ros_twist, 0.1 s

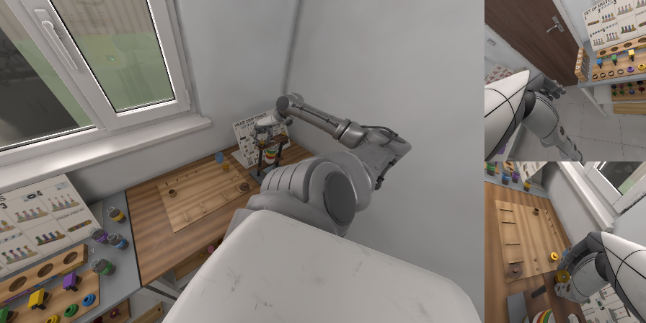R 256 -711 279, -1 0 -100, 98 19 -1, 20, tips 16 32 134, 26 67 135, 7 68 135, -11 45 63. L 451 510 373, 0 0 -100, -100 0 0, 104, tips 9 10 133, 25 -112 135, 6 -113 135, -11 -113 131. Base. Head -66 44. Camera 85 -76 774, 29 -66 -70, -91 -40 0

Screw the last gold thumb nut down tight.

right_twist: {linear: {x: 0.007, y: 0.006, z: 0.012}, angular: {x: 0.00, y: -0.08, z: -1.39}}
right_gripper: {position: 0.005}
right_thumb: {thumb_x: -0.009, thumb_y: -0.026, thumb_z: 0.000}
right_index: {index_x: 0.001, index_y: 0.013, index_z: 0.001}
right_middle: {middle_x: 0.002, middle_y: 0.016, middle_z: 0.000}
right_ring: {ring_x: 0.000, ring_y: -0.005, ring_z: 0.010}
left_twist: {linear: {x: 0.000, y: 0.000, z: 0.000}, angular: {x: 0.00, y: 0.00, z: 0.00}}
left_gripper: {position: 0.104}
left_thumb: {thumb_x: 0.000, thumb_y: 0.000, thumb_z: 0.000}
left_index: {index_x: 0.000, index_y: 0.000, index_z: 0.000}
left_middle: {middle_x: 0.000, middle_y: 0.000, middle_z: 0.000}
left_ring: {ring_x: 0.000, ring_y: 0.000, ring_z: 0.000}
cmd_vel: {linear: {x: 0.000, y: 0.000}, angular: {z: 0.00}}
head: {pan: 0.00, tilt: 0.00}
